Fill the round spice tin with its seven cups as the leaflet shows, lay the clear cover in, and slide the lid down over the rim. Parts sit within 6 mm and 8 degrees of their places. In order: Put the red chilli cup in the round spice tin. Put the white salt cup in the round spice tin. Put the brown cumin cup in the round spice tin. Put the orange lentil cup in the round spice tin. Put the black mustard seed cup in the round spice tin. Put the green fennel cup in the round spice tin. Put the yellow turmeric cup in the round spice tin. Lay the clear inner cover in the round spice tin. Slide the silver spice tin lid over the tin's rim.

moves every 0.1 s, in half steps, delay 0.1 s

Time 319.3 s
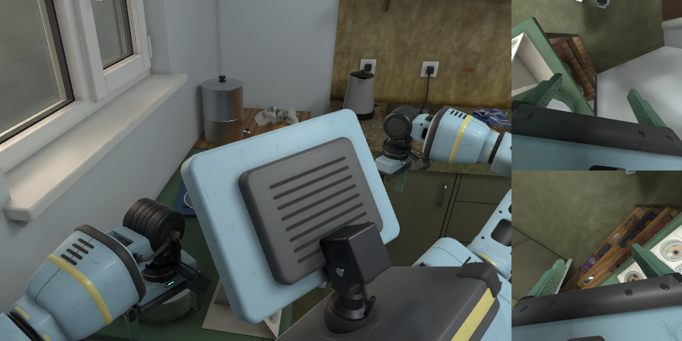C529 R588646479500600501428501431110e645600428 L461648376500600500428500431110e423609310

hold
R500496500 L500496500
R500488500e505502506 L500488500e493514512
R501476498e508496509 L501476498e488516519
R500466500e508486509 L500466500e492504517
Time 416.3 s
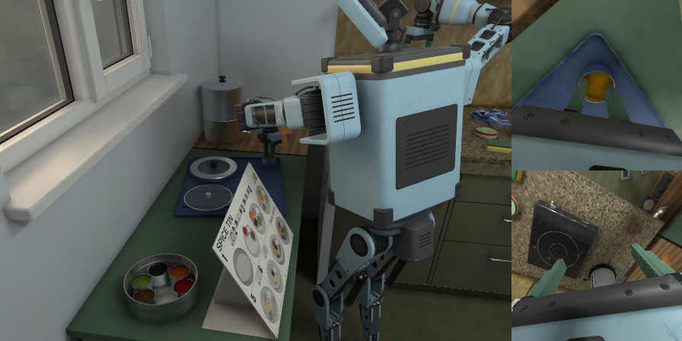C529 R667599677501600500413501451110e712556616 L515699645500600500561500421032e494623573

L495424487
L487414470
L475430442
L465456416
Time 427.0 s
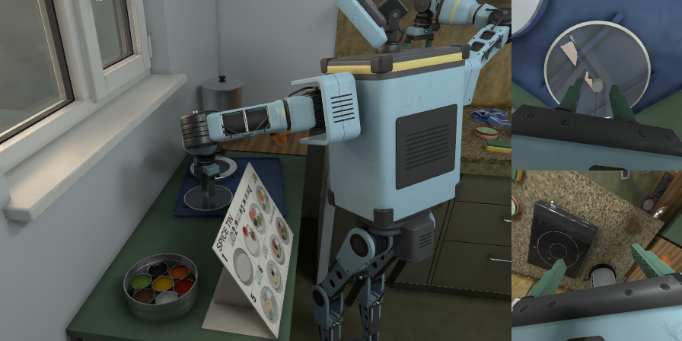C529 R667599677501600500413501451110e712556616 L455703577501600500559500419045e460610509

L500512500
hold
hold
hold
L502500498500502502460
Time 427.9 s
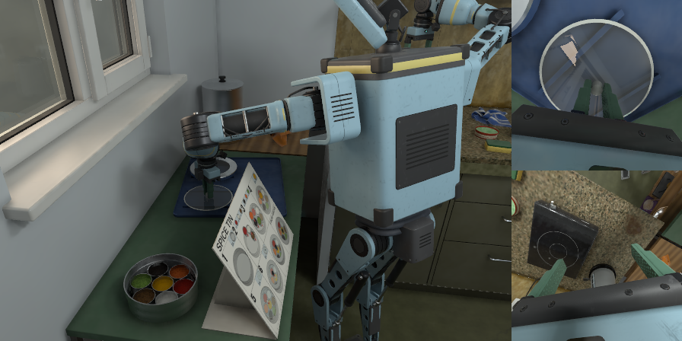C529 R667599677501600500413501451110e712556616 L455705577500600500558500418018e460612509

L500496500
L500474500
L500448498
L497426486
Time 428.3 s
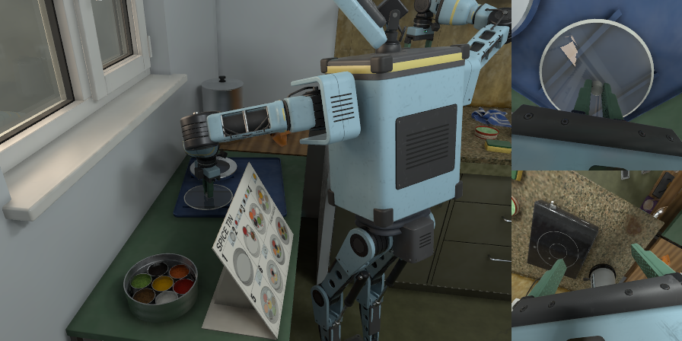C529 R667599677501600500413501451110e712556616 L455703577500600500557500418018e460611509

L495416466
L491430439
L487456413
L486480399
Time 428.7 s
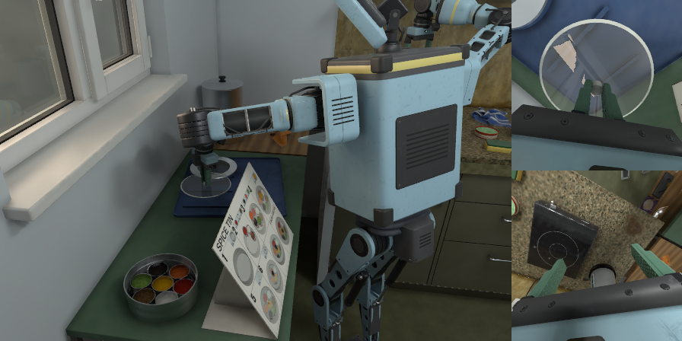C529 R667599677500600500413501451110e712556616 L454687569499600500557501418018e460604497

L485492395
L483498393
L483500393
L483500393
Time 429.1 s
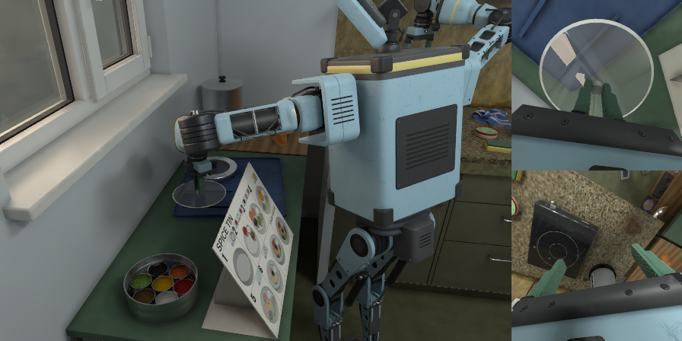C529 R667599677500600500413501451110e712556616 L450684547499600500557500418018e466599477

L483500393500498498500e545476425
L484500393e548482430
L483500393
L483500393
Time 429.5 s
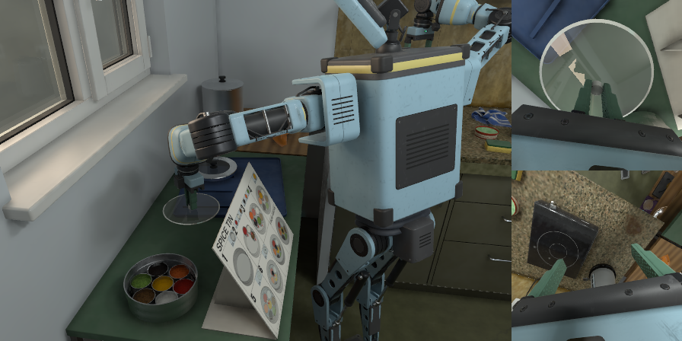C529 R667599677500600501413501451110e712556616 L446684523500600500558500418018e476593461

L483498393
L483500393498498500500e547482455
L483500393e546488459
L483498393e543488464
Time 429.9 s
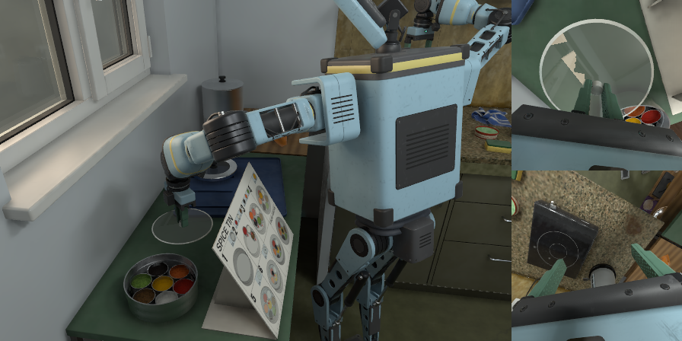C529 R667599677500600500413501451110e712556616 L443684500500600500558500419018e486589450

L483498393e540490469
L483500393500498500500
L483500395
L485500405
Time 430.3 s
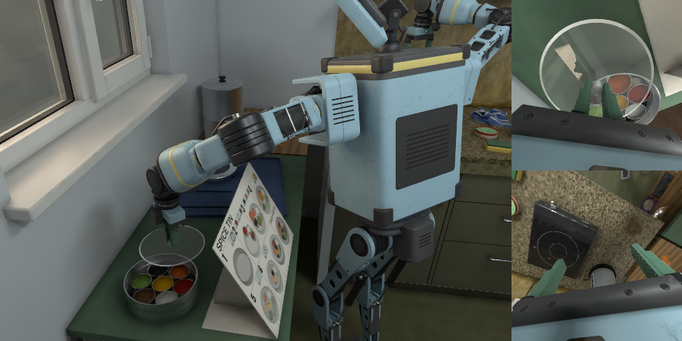C529 R667599677500600500413501451110e712556616 L439684477500600500559500419018e495587443

L487500415
L489502431e516512488
L491506449e512516491
L496506472e503508497
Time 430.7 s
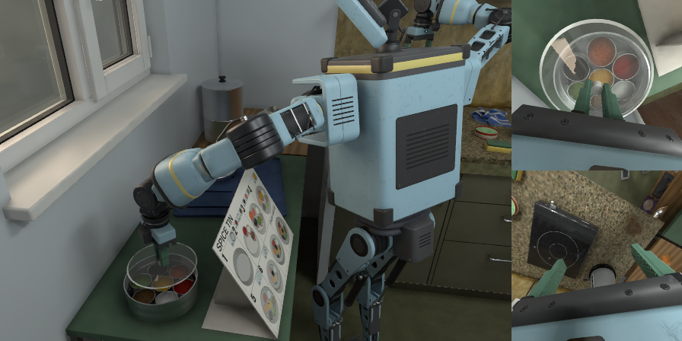C529 R667599677500600500413501451110e712556616 L436685458500600500559500419018e499588440

hold
L500498500
hold
L500502500
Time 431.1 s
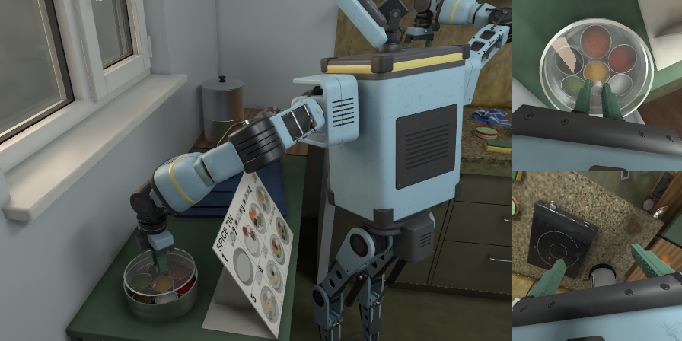C529 R667599677500600500413501451110e712556616 L435685454500600499559500419018e500589440

L500514500
L498526502
L498532502
L500532502
